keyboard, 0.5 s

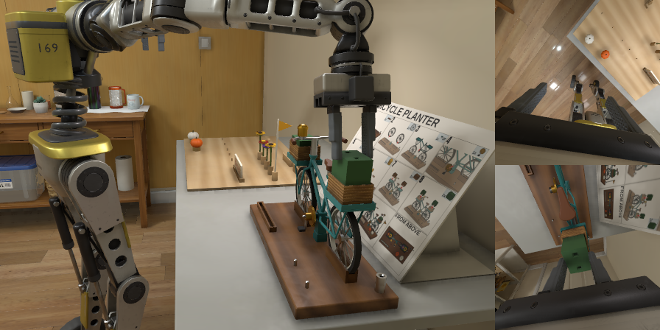R 170 167 601, 3 97 -26, 99 1 17, 41. L -340 23 1469, 0 100 0, 65 0 -76, 110. Base. Camera 404, 0 30 95, 100 -1 0

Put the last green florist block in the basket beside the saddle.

R> f13 x10
